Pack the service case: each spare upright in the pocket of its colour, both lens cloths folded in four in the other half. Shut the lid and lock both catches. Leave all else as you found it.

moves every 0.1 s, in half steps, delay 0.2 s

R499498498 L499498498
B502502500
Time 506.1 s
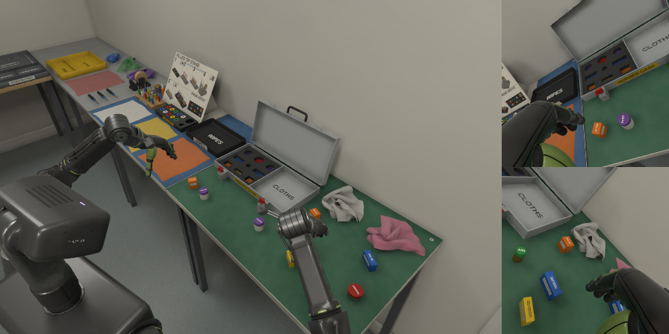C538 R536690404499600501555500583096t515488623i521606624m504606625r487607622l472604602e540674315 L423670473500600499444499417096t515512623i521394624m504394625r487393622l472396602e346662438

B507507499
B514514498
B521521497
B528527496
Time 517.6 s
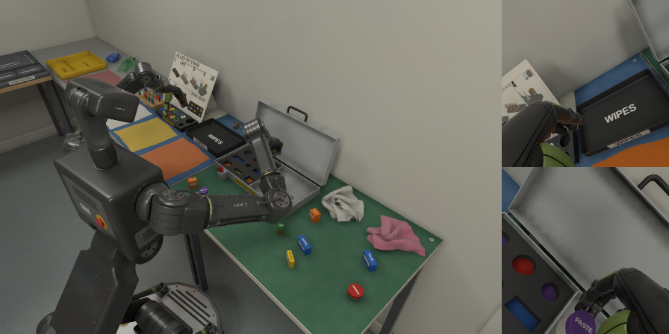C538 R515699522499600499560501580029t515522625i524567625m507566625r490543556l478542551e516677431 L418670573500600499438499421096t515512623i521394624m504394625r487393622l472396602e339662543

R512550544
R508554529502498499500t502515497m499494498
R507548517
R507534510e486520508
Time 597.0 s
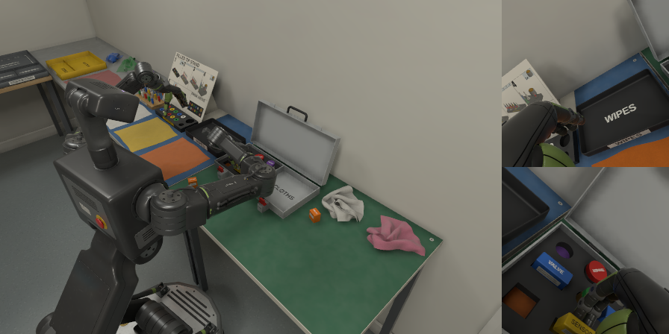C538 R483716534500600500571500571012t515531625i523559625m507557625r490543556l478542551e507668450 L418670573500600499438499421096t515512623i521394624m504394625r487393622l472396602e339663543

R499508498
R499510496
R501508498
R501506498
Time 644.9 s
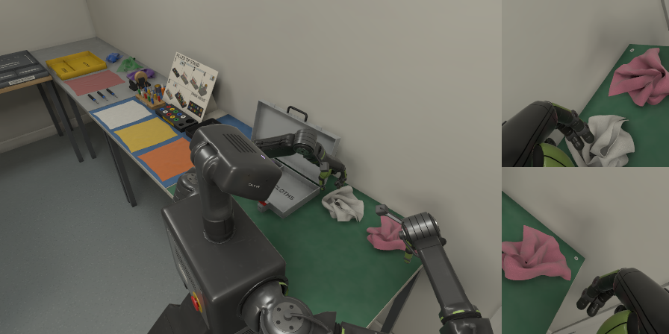C538 R611690395500600500574500568040t515519624i524574625m506574625r490540566l479539559e592652301 L569689463500600500404500472036t515478624i524428625m506427625r490460566l479461560e484673489

L584524495499498498500t500502500l500500501
L584524495501496498500i500499500
L584526495
L586526495
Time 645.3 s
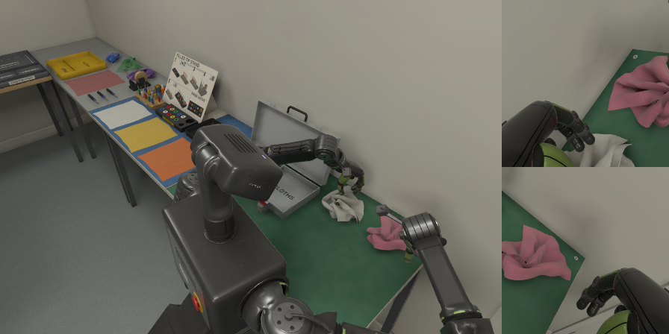C538 R612690395500600500574500568040t515519624i524574625m506574625r490540566l479539559e592652301 L585694462500600499404499470033t515477624i524429625m506429625r490460566l479461559e497675483

L586526495499498498500
L584526495499496498500
L582528496
L572538497501498498500
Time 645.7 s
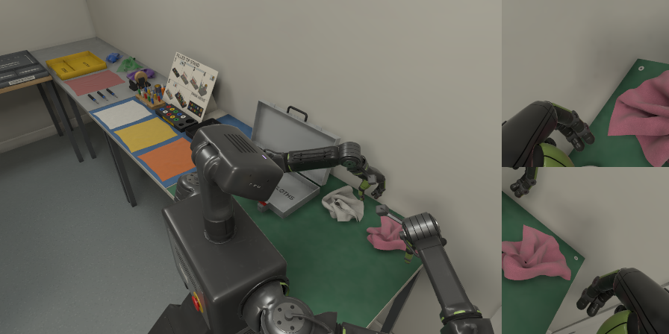C538 R612690395500600500574500568040t515519624i524574625m506574625r490540566l479539559e592652301 L604700461499600500405499469035t515478624i524428625m506429625r490460567l478461560e510674474

L556550499
L538554502
L521556502
L511546501
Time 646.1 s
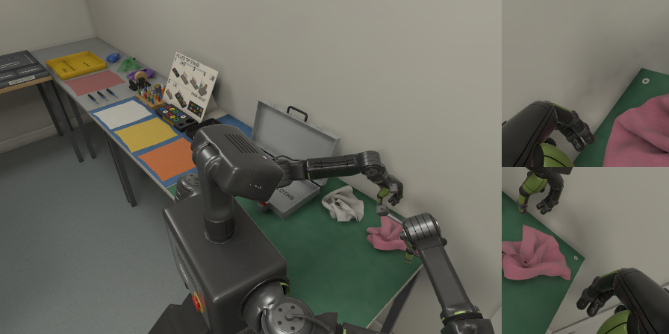C538 R612690395500600500574500568040t515519624i524574625m506574625r490540566l479539559e592652301 L620709460499600500405499467035t515478624i524428625m506429625r490460567l478461560e521673462

L504534501
L501516502
hold
hold
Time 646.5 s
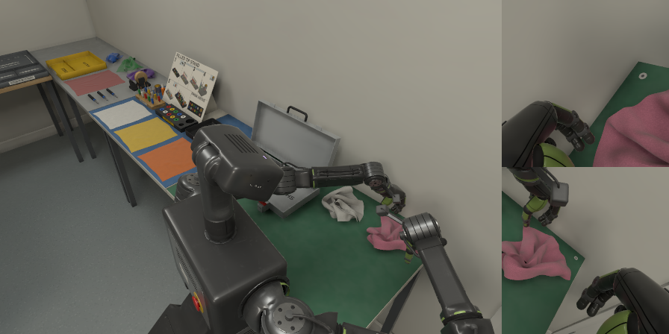C538 R612690395500600500574500568040t515519624i524574625m506574625r490540566l479539559e592652301 L624719460500600500405500467035t515478624i524428625m506429625r490460567l478461560e524675457

hold
L498500499
L498502499
L498504499
L498506499
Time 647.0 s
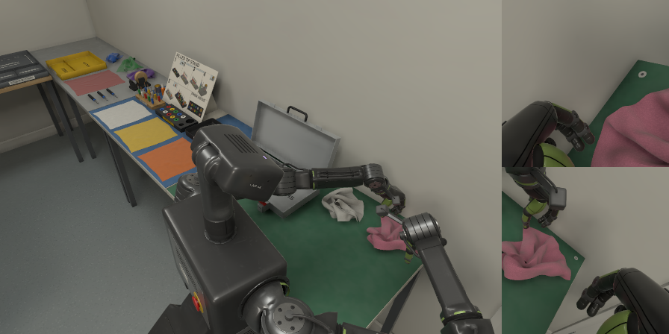C538 R612690395500600500574500568040t515519624i524574625m506574625r490540566l479539559e592652301 L624721460500600500406500467035t515478624i524428625m506429625r490460567l478461560e524676457

L497508497500498500500
L497510497
L498510499
L498508501
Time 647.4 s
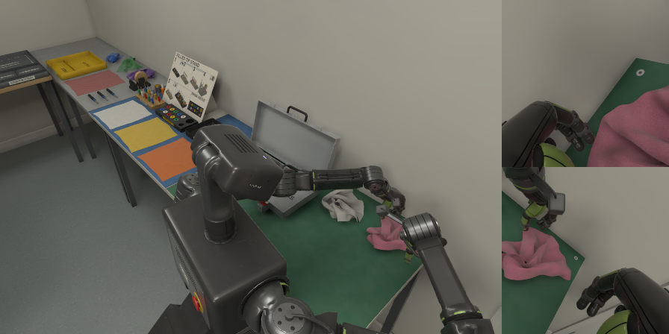C538 R612690395500600500574500568040t515519624i524574625m506574625r490540566l479539559e592652301 L624722459500600500406500467035t515478624i524428625m506429625r490460567l478461560e524676456

L498508501
L496508501
L496508501
L496508501
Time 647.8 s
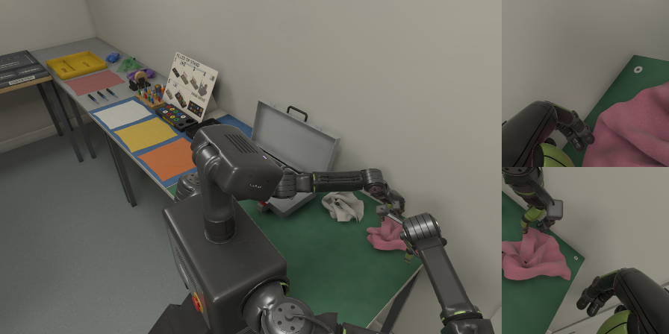C538 R612690395500600500574500568040t515519624i524574625m506574625r490540566l479539559e592652301 L624725459500600500406500466035t515478624i524428625m506429625r490460567l478461560e524677455

L498508499
L498508499
L496508501
L496508501
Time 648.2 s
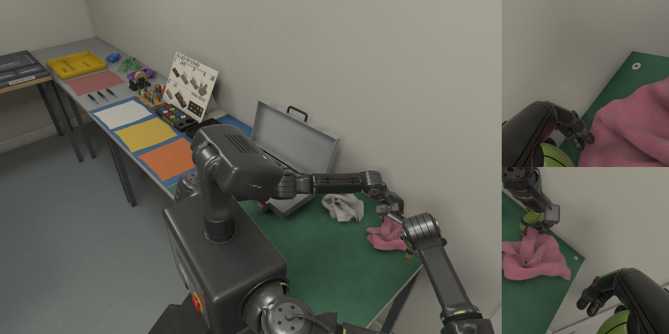C538 R612690395500600500574500568040t515519624i524574625m506574625r490540566l479539559e592652301 L624727459500600500406500466035t515478624i524428625m506429625r490460567l478461560e524678454

L496506501
L496498501m501499500
hold
Li500499500
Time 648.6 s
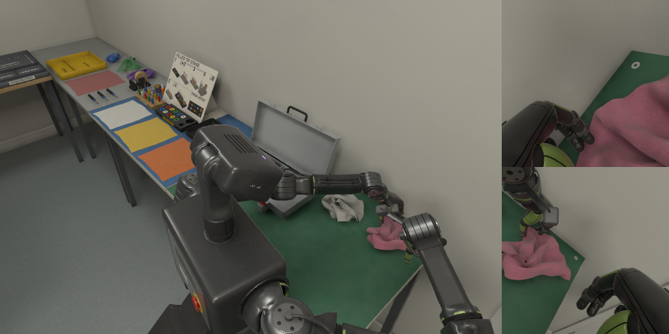C538 R611690395500600500574500568040t515519624i524574625m506574625r490540566l479539559e592652301 L624728459500600500406501466035t515478624i524429625m506429625r490460567l478461560e524679454

hold
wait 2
Lt500497500i500502500m500503500
Lt500495500i500504500m500505500
L496500501
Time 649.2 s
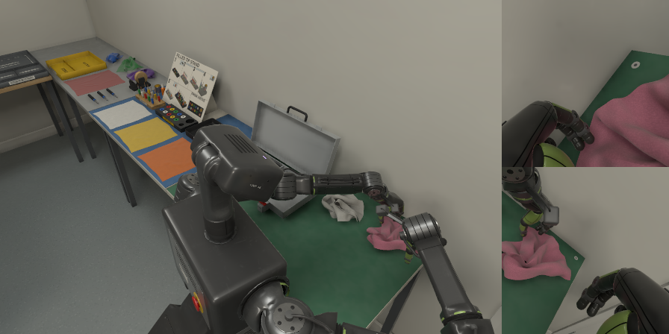C538 R612690395500600500574500568040t515519624i524574625m506574625r490540566l479539559e592652301 L624728459500600500406500466035t515478624i524428625m507428625r490460567l478461560e524678454

L496502499t500496500i500505500m500505500
L496504499t500496500i500505500m500505500
Lt500496500i500506500m500505500
Lt500496500i500501500m500505500
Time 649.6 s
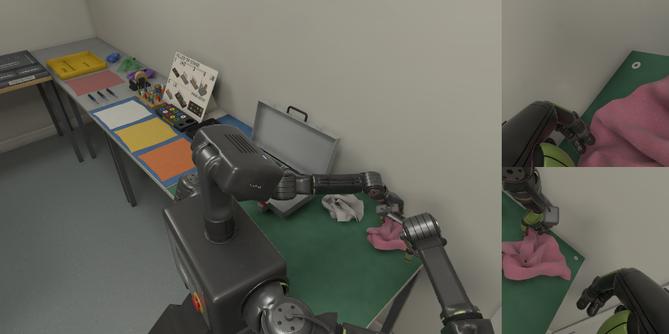C538 R612690395500600500574500568040t515519624i524574625m506574625r490540566l479539559e592652301 L624728459500600500406501466026t515473624i524430626m507434625r490460567l478461560e524678454

Lt500496500m500505500
Lt500496500m500505500
L496506499t500496500m500505500
Lt500496500m500505500
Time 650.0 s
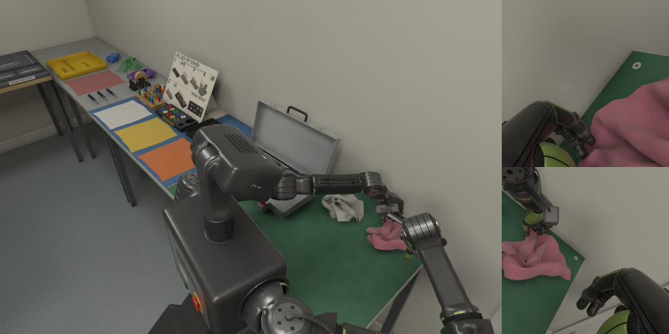C538 R612690395500600500574500568040t515519624i524574625m506574625r490540566l479539559e592652301 L624728459501600500406501466018t515468624i524431626m507440625r490460567l478461560e524678454

Lt500495500m500505500
Lt500495500m499506500
Lt500495500m499501500
L493506498t500495500
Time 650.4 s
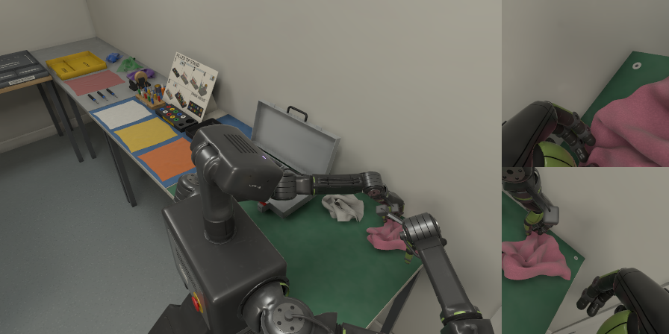C538 R612690395500600500574500568040t515519624i524574625m506574625r490540566l479539559e592652301 L625728459501600500406501466012t515465625i524431626m507444626r490460567l478461560e524678454

Lt500494500
Lt500493499m500501499
L494504500t500494499
Li499504499m500503498r500500499
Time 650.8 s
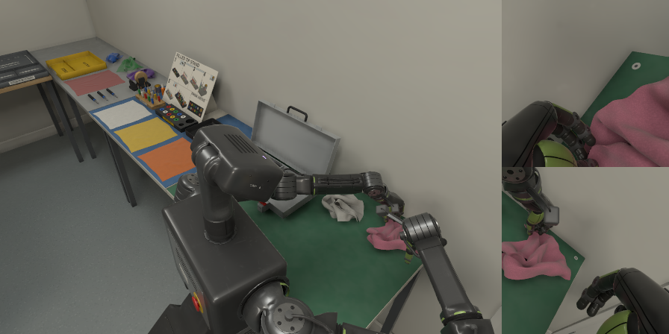C538 R612690395500600500574500568040t515519624i524574625m506574625r490540566l479539559e592652301 L625728459501600500406501466007t515459625i524431626m506444626r490460567l478461560e524678454

Lt502486494i499510498m500509496r500500497l501499498
L494506500t503475487i498515496m499514493l501500497
Lt504471484i498515495m498517492r500500497l501500497
L496504499r500500497l501500497
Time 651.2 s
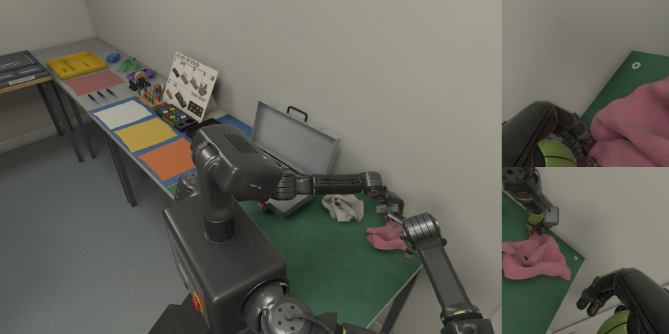C538 R612690395500600500574500568040t515519624i524574625m506574625r490540566l479539559e592652301 L624728459500600500406501466001t515456624i524436625m507443626r490460565l479461559e524678454

Lr500500497
Lt503476487m504512494r500500497l500500498
Lr500500497l500500498
L496504499l500500498
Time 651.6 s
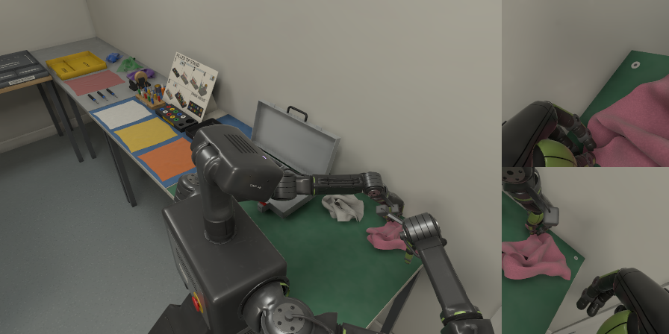C538 R612690395500600500574500568040t515519624i524574625m506574625r490540566l479539559e592652301 L624728459500600500406500466000t516452622i523439624m501448624r490460561l479461555e524678454

Lm501512493r500499498l500499498
Ll500499498
Lr499499498
Lr499499499l500499499
Lr500499499
Lr500499499l500499499
Lr500499499
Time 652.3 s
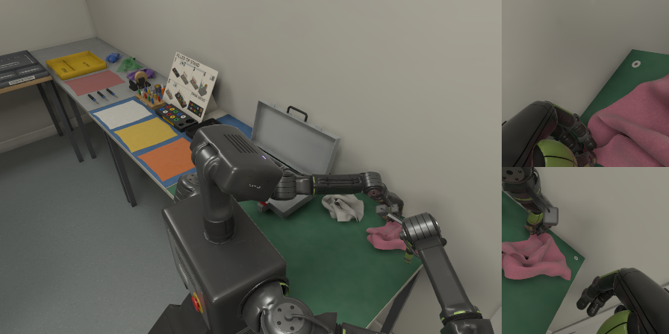C538 R611690395500600500574500568040t515519624i524574625m506574625r490540566l479539559e592652301 L624728459500600500406500466000t517451622i524438624m504448624r490458557l478459551e524679454

Lr500498499
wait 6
R507502509t500502500m500499500 L495498497498502501500
R516506519500502500500t500507499i499498500m500497499r500500499l500500499 L495490497498504501500
R524512528500504500500t500502500i499500500m500499500r500501500l501500500 L496480499500506500500
R529514536500504500500t500506499i500497500m500497499r500500499l501500499 L492472500500508500500
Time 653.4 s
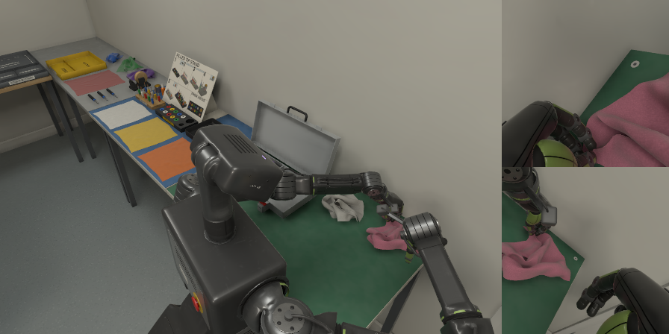C538 R613691396500600500574500568039t515520624i524574625m506574625r490540566l478539559e592653302 L624728459500600500406500467000t517451622i524438624m504448624r490457556l478458551e524679454

R534516540500504500500t499500500i501500500m501500500r500500501l500500501 L488470501499508498500
R536516542499506498500t500505500i500498500m500498500r500500499l500500499 L488474503498510499500
R536518542499506498500t500499500i500500501m500500501r500500501l500500501 L487482504498512501500
R536518542501506498500t500497501 L485484504500512500500
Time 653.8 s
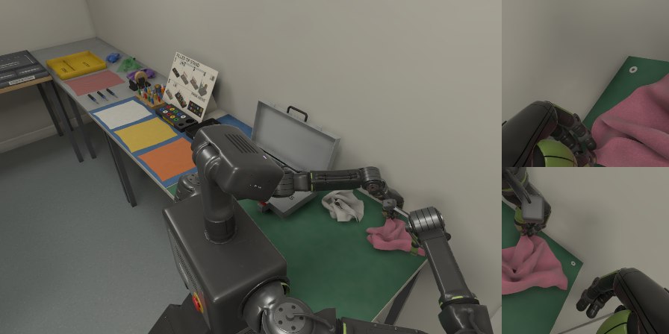C538 R620695404499600500576501565032t515525624i524572625m506572624r490540565l479539559e594654310 L623723459500600500404500472000t517451622i524438624m504448624r490457556l478458551e522678457

R536518540 L481488505500512500500
R536518540500504500500 L481490505500512500500
R536518540500506500500t500499500 L481492505500512500500
R534520540501506498500 L481492505500512500500
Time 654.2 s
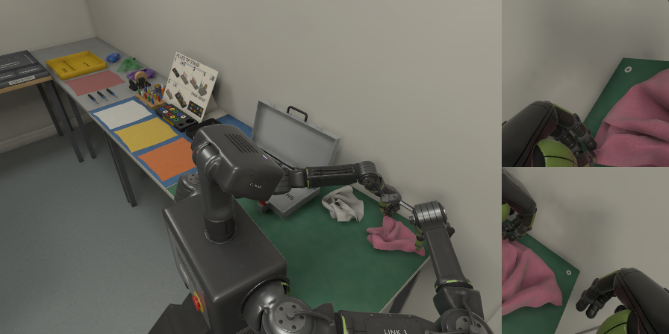C538 R628699412500600500578500562034t515523625i524572626m506572625r490540566l479539560e595656320 L620721460500600499402500481000t517451622i523438624m504448624r490457556l478458551e520678461

R529526538501504498500 L481492505500512500500
R522534535 L481492507500512500500
R517540533 L481492505500512500500
R512544530 L481494505498512501500
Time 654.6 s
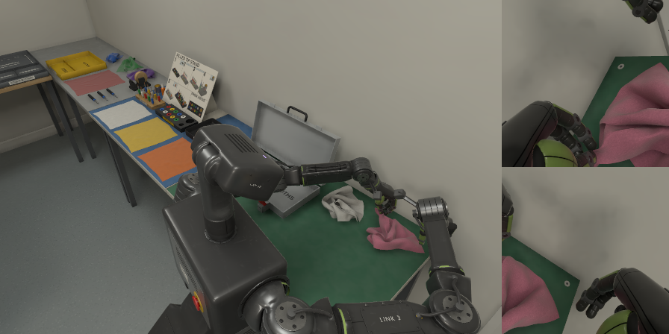C538 R636705421500600500580500560035t515522624i524572626m506572625r490540566l479539560e594658331 L616719461500600500400500490000t517451622i523438624m504448624r490457556l478458551e516679464

R509540526 L483494505498512501500
R506534521 L485494504500510500500
R505524517 L488494503500506500500
R503518512 L492496500500504500500
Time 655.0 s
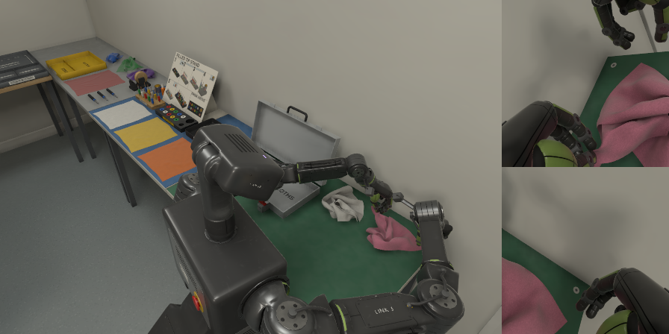C538 R638713427500600500580500560035t515522624i524572626m506572625r490540566l479539560e593662339 L613719463500600499400500498000t517451622i523438624m504448624r490457556l478458551e513680467

hold
R498500501
hold
hold
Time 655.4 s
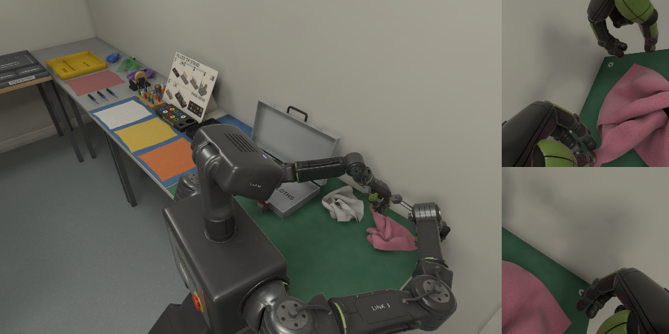C538 R639718430500600500580500560035t515522624i524572626m506572625r490540566l479539560e592664343 L612718463500600499400500501000t517451622i523438624m504448624r490457556l478458551e512680469

R496498501500498500500 L498496501
R497500503500494500500
R495504505500490500500
R495506505500486500500
R495506505500484500500
R494504508500484500500
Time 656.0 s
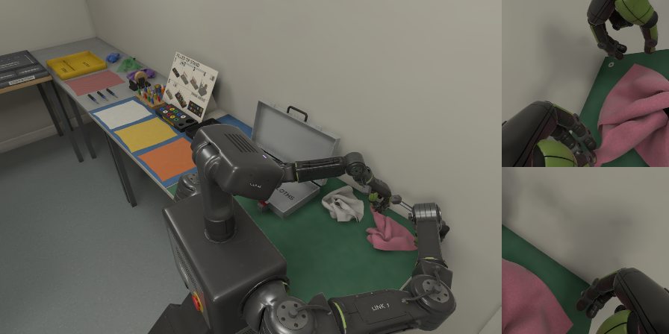C538 R639718430500600500579500562035t515522624i524572626m506572625r490540566l479539560e591665343 L612718463500600499400500501000t517451622i523438624m504448624r490457556l478458551e512680469

R494504508500484500500
R494506508502484499500
R494506508502484499500
R494506508500484500500
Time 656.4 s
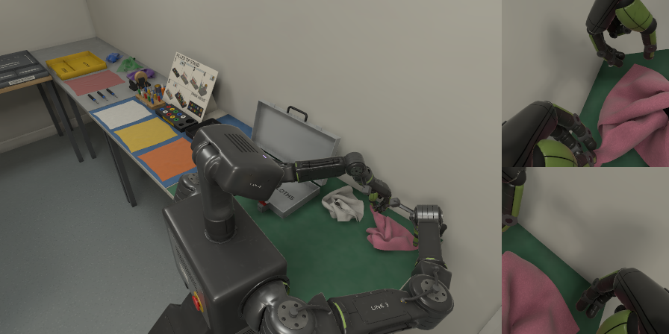C538 R638720432500600500570500572035t515522624i524572626m506572625r490540566l479539560e591666344 L612718463500600499400500501000t517451622i523438624m504448624r490457556l478458551e512680469

R493504506500486500500
R493504506500488500500
R497502503500492500500
R496500501500494500500
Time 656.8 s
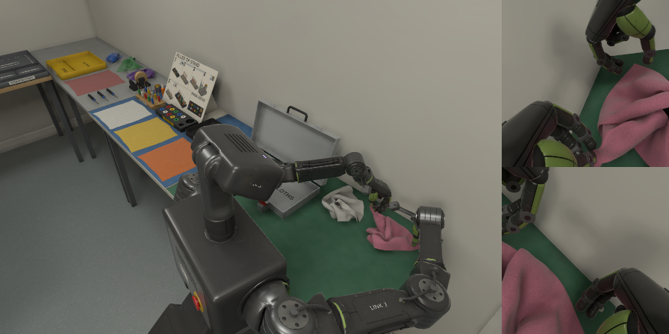C538 R637722434500600500561500579035t515522624i524572626m506572625r490540566l479539560e590667345 L612718463500600499400500501000t517451622i523438624m504448624r490457556l478458551e512680469

hold
R498498499
hold
hold
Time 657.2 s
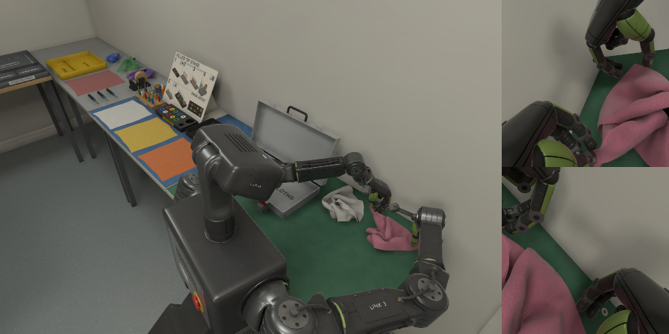C538 R637723435500600500557500582035t515522624i524572626m506572625r490540566l479539560e590667346 L612718463500600499400500501000t517451622i523438624m504448624r490457556l478458551e512680469

R498500499
R498504499
R498508499
R498510499
R498510499
R498508499
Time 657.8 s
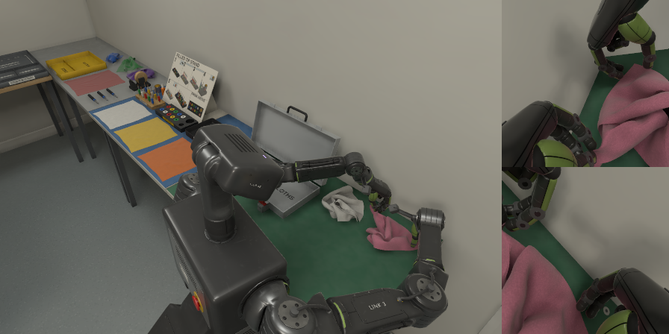C538 R637724435500600500557500582035t515522624i524572626m506572625r490540566l479539560e590668346 L612718463500600499400500501000t517451622i523438624m504448624r490457556l478458551e512680469

R498508499
R498508499
R498508499
R498508499i500500499
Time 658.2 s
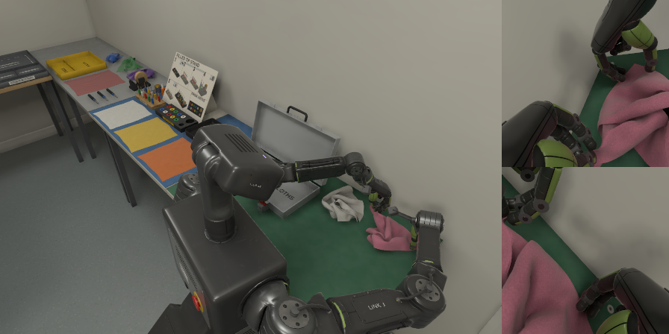C538 R637727435500600500557500582035t515522624i524572626m506572625r490540566l479539560e589669347 L612718463500600499400500501000t517451622i523438624m504448624r490457556l478458551e512680469

R498498499
hold
hold
hold
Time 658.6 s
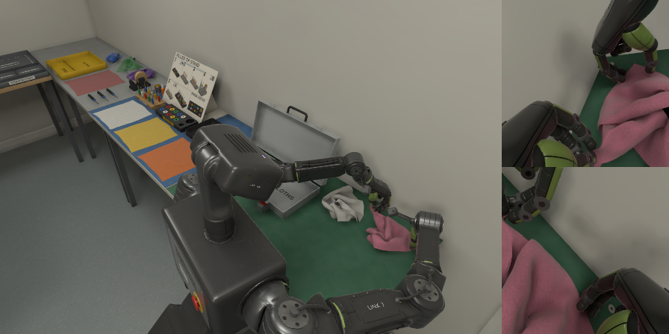C538 R637727435500600500557500582035t515522624i524572625m506571625r490540566l479539560e589670347 L612718463500600499400500501000t517451622i523438624m504448624r490457556l478458551e512680469

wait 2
Rt500504500i500498500m500497500
Rt500505500i500496500m500495500
R498500499t500505500m500495500
R498502499t500505500i500496501m500495500
Rt500506500i500496501m500495500
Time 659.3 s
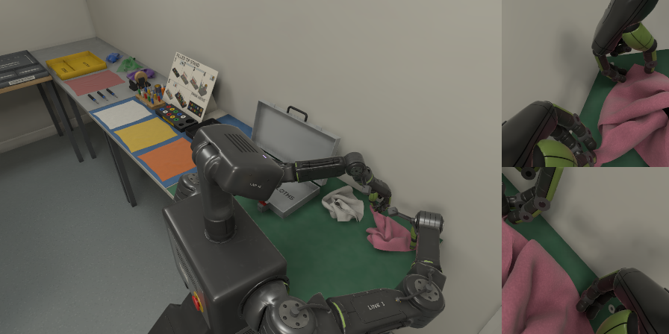C538 R637727435500600500557500582030t515524625i524570625m506569625r490540566l479539560e589670347 L612718463500600499400500501000t517451622i523438624m504448624r490457556l478458551e512680469

R498504499i500495500m500494500
Rt500506499i500492499m500494499
Rt500506499i500492499m500494499
Ri500498499m500495500
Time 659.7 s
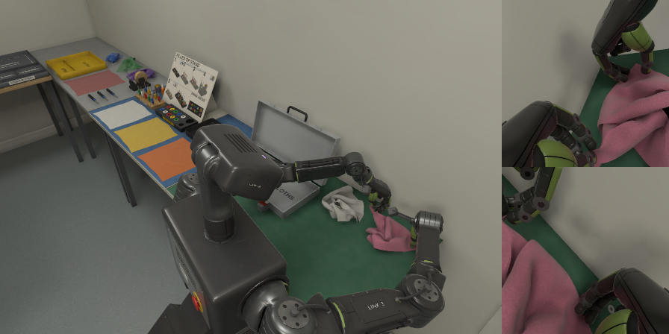C538 R637727435500600500557500582021t515529625i524566626m506563626r490540566l479539560e589670347 L612718463500600499400500501000t517451622i523438624m504448624r490457556l478458551e512680469

Rt500504500m500496500
R495506495t500503500m500496500
Rt500504500m500495500
Rt500504500i500499500
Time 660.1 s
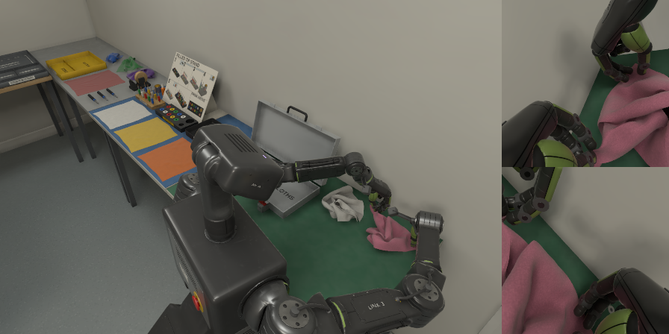C538 R637727435500600501557499582011t515534624i524564625m506556625r490540566l479539560e589670347 L612718463500600499400500501000t517451622i523438624m504448624r490457556l478458551e512680469

Rt500505500i500499500m500495500
Rt500505500m500495500
Rt500506500
R498506499t501511497i499494499m500496498r500500499l500500499
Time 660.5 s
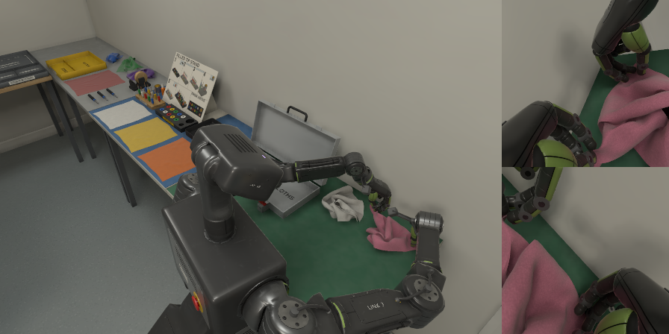C538 R637727435500600500557500582007t515536625i524565626m506552625r490540566l479539560e589670347 L612718463500600499400500501000t517451622i523438624m504448624r490457556l478458551e512680469

Rt502523490i498488496m499491494r500500497l500500497
R498504499t504533483i497484494m498486491l501500497
Ri498488496r500500497l501501497
R498502501t502526487r500500497l501501497
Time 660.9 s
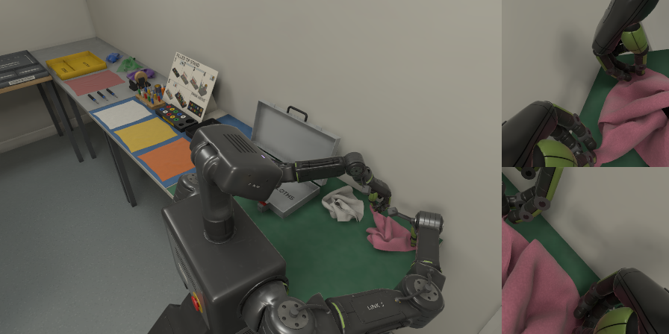C538 R637727435500600500557500582000t516541625i523558624m507547625r490540565l479539559e589670347 L612718463500600499400500501000t517451622i523438624m504448624r490457556l478458551e512680468

Rt502523488m499494497r500500497
Rr500500497l500500498
R498502499m499495497r500501497l500500498
R498504501l500500498
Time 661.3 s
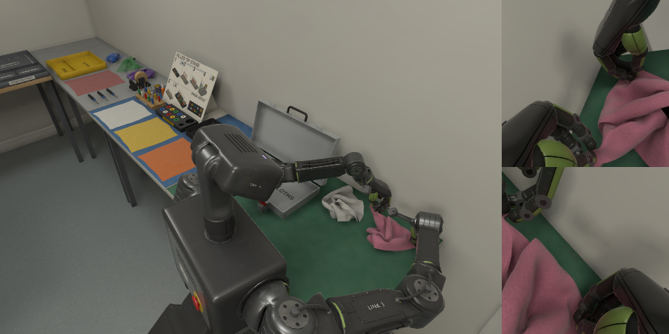C538 R637728435500600500557500582000t516549622i523556624m505539620r490540561l479540555e589670347 L612718463500600499400500501000t517451622i523438624m504448624r490457556l478458551e512680468

Rr500501498l500501498
hold
Rr500501498l500501499
Rl500501499
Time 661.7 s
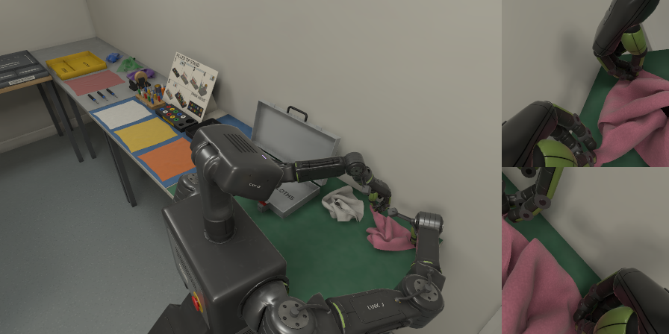C538 R637728435500600500557500582000t516549622i523556624m505539620r490541558l479540553e589670347 L612718463500600499400500501000t517451622i523438624m504448624r490457556l478458551e512680469

Rr499501499
Rr499502499
hold
Rr500501500
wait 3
R498486499500498500500
R496478499
R498480501i498489496
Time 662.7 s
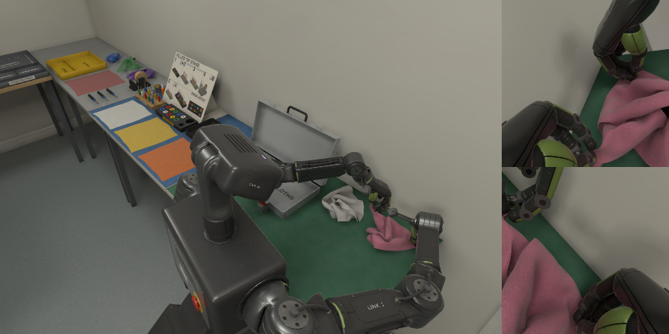C538 R637728435500600500557500582000t517549622i523556624m505539620r490543556l478542551e589670347 L612718463500600499400500501000t517451622i523438624m504448624r490457556l478458551e512680468

Rt502522488
hold
Rt502522488m500498497
hold
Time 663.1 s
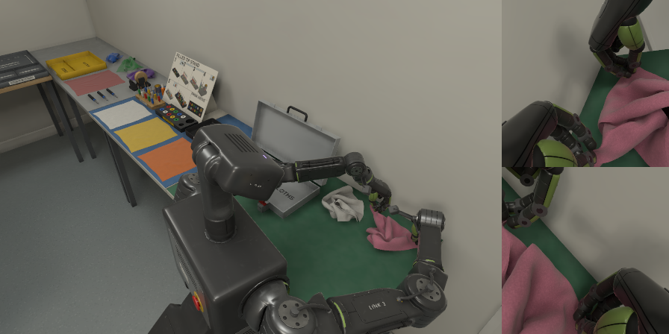C538 R637725435500600500557500582000t517550622i523557624m505539620r490543556l478542551e590669347 L612718463500600499400500501000t517451622i523438624m504448624r490457556l478458551e512680469

hold
R499486496t502517491i499490496m500500499r500500501l500500501
R500474494t500498498i500500499m500511503r500500503
R500468494t499477502i501512501m501527506r500496506l501499504
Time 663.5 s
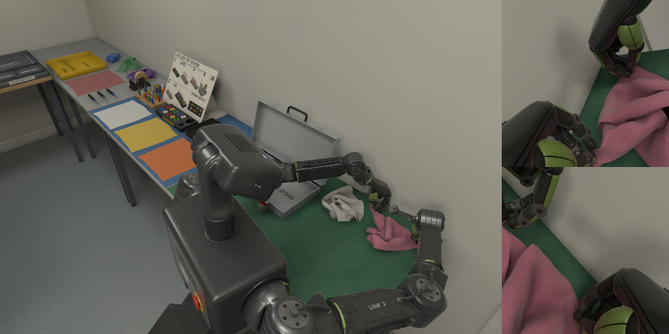C538 R637725435500600500557500582000t516551621i523558625m505540620r490543556l478542551e590669347 L612718463500600499400500501000t517451622i523438624m504448624r490457556l478458551e512680469

R500472494t498469504i501514501m501529506r500497508l501498505
R500482494t497473503i501512501
R499492496t499487501i500505500m500509500r500501503
Rt500496500m500503500r500500502l500500502
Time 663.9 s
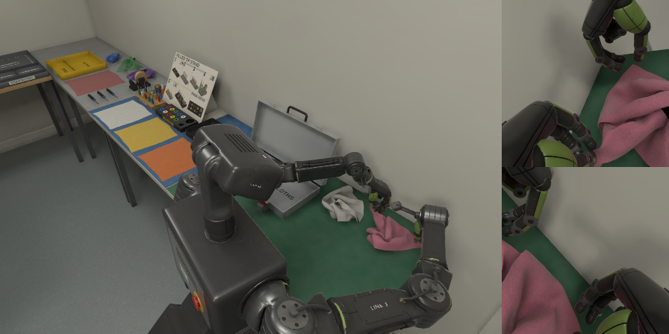C538 R638719434500600500557500582026t515528624i524570625m506567625r490540563l479540556e591666345 L612718463500600499400500501000t517451622i523438624m504448624r490457556l478458551e512680469

hold
Rt501501500l500500502
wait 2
R493504506498502499500t500499500i500501500m501502500l501499501
R489512513498504499500
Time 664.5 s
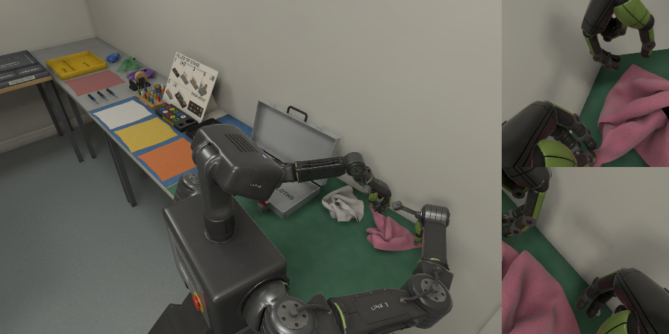C538 R638719434500600500557500582036t515521624i524573625m506572625r490540566l478540559e591666345 L612718463500600499400500501000t517451622i523438624m504448624r490457556l478458551e512680469

R486516518500506500500
R488514516500506500500
R492506508
R496500501
